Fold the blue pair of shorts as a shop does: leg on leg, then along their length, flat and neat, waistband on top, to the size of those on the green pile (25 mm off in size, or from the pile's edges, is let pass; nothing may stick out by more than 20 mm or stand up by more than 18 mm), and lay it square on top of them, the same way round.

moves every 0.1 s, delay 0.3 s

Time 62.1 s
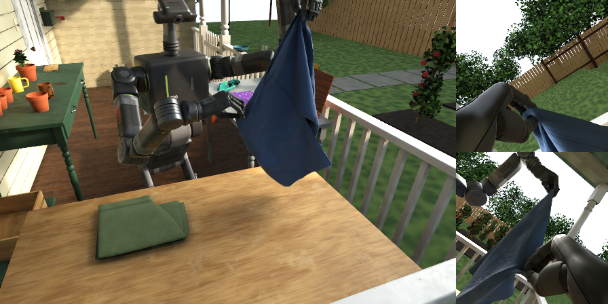C530 R509591463571564530559423525000t513546621i521555625m503556625r488550622l472552610e417630477 L555522489511580441474559576000t515451621i523441627m505442625r487450622l472448609e559567568

R519514511500503500500e499504502 L481492491499498497500e493491493
R517512509500503500500e500502502 L482493491499499498500
R514509508500503500500e501502502 L484494493499499498500
R510506506e500500501 L489496496
R505504503e499500500 L494497499499500499500
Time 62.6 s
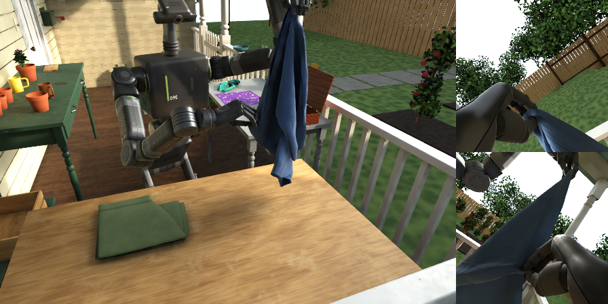C530 R519600467572564526560423521000t513546621i521555625m503556625r488550622l472552610e418634479 L546519484518578440475562574000t515452621i523442627m505442625r487450622l472448609e556563563

L497496501
hold
hold
hold
hold
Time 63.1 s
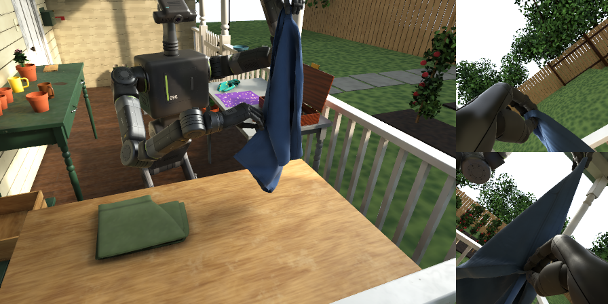C530 R523602469573564524561423520000t513546621i521555625m503556625r488550622l472552610e419634479 L543519481520577439476564573000t515452621i523442627m505442625r487450622l472448609e555562562

hold
hold
hold
hold
hold
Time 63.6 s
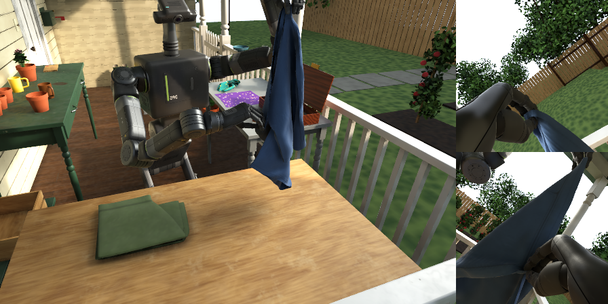C530 R523602469573564524560423520000t513546621i521555625m503556625r488550622l472552610e419634479 L543518482520577439476564573000t515452621i523442627m505442625r487450622l472448609e555562562

hold
hold
hold
hold
hold
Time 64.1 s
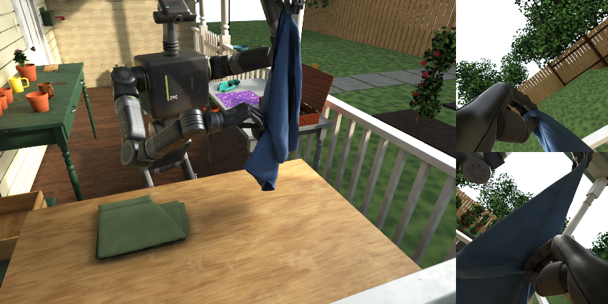C530 R523602469573564524560423520000t513546621i521555625m503556625r488550622l472552610e419634479 L543518482520577439476564573000t515452621i523442627m505442625r487450622l472448609e555562562

hold
hold
hold
hold
hold
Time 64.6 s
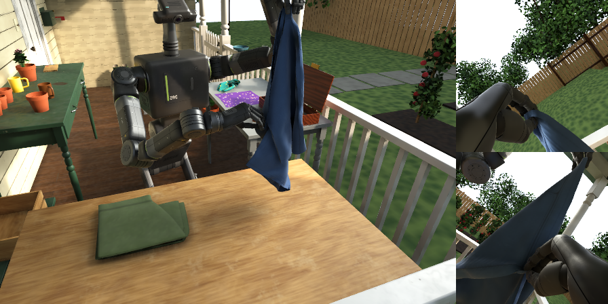C530 R523602469573564524560423520000t513546621i521555625m503556625r488550622l472552610e419634479 L543518482520577439476564573000t515452621i523442627m505442625r487450622l472448609e555562562

hold
hold
hold
hold
hold
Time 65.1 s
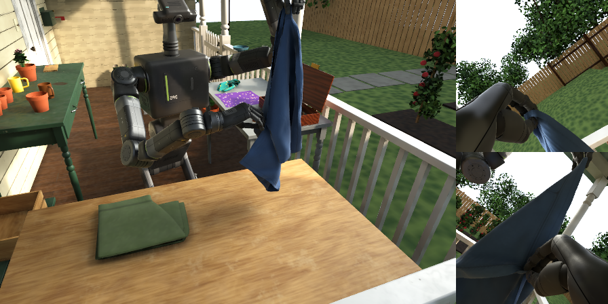C530 R523602469573564524560423520000t513546621i521555625m503556625r488550622l472552610e419634479 L543519482520577439476564573000t515452621i523442627m505442625r487450622l472448609e555562562

hold
hold
hold
hold
hold
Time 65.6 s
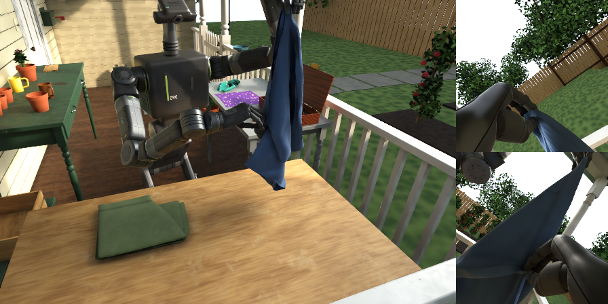C530 R523602469573564524560423520000t513546621i521555625m503556625r488550622l472552610e419634479 L543518482520577439476564573000t515452621i523442627m505442625r487450622l472448609e555562562

hold
hold
hold
hold
hold
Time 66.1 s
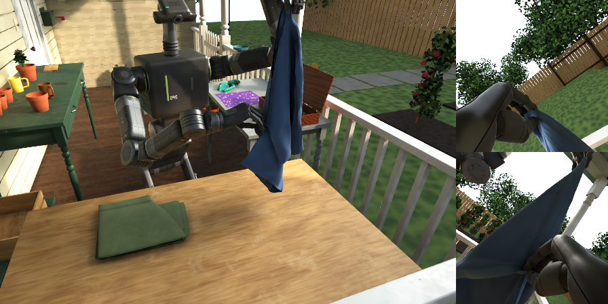C530 R523602469573564524560423520000t513546621i521555625m503556625r488550622l472552610e419634479 L543518482520577439476564573000t515452621i523442627m505442625r487450622l472448609e555562562

hold
hold
hold
hold
hold
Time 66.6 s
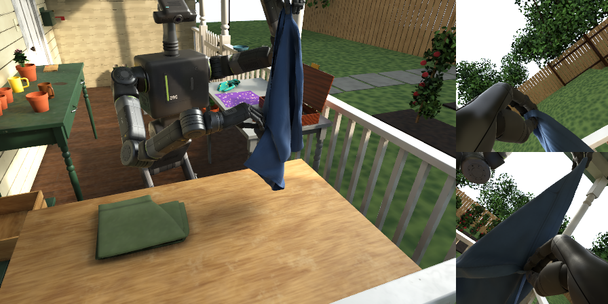C530 R523602469573564524560423520000t513546621i521555625m503556625r488550622l472552610e419634479 L543519482520577439476564573000t515452621i523442627m505442625r487450622l472448609e555562562

hold
hold
Rt506527485i498480491m502490495
Rt504512495i499489496m502495498r500504500l500504500
R498499501t501495501i499500499m501500499r500508500l498509500
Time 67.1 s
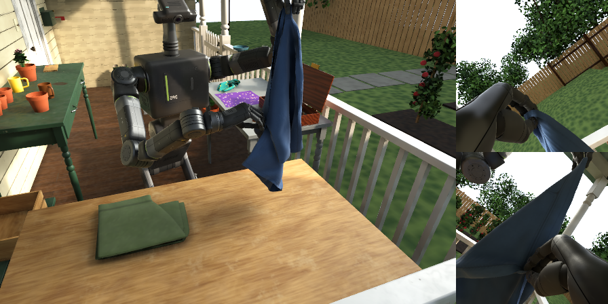C530 R523602469573564524560423520000t513546621i521555625m503556625r488550622l472552610e419634479 L543518482520577439476564573000t515452621i523442627m505442625r487450622l472448609e555562562

R498498501t500490503i498502500m500501500l500505500
R499497500t501485503i498505500m500505500r500509500l500506499
R499497500i498503500m500503500r500504500
R499496501t500491501i499507500m500507500r500507500l500507500
R498496501t500499500i500501500m500501500r500501500l500504500
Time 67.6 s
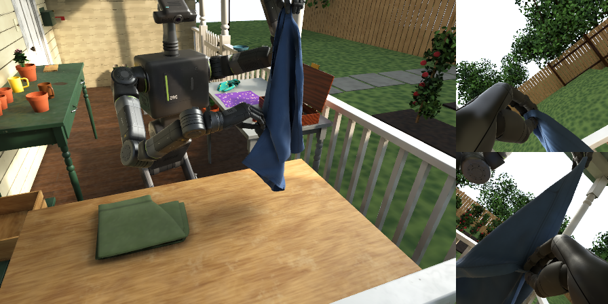C530 R523602469573564524561423520003t515539624i522557625m504557625r488557622l472558610e418633479 L543518482520577439476564573000t515452621i523442627m505442625r487450622l472448609e555562562

R498496501t500496500i501506500m500506500r500506500l500508500
R498496500t500500499i501501500m500501500r500502500l500503500 L498499501
R497497499501501502500t500494500i500507500m500507500r500507500l500507500
R495497498503502503500t500499500i500501500m500501500r500501500l500501500
R493498496503502504500t500494500i500506500m500506500r500506500l501506500
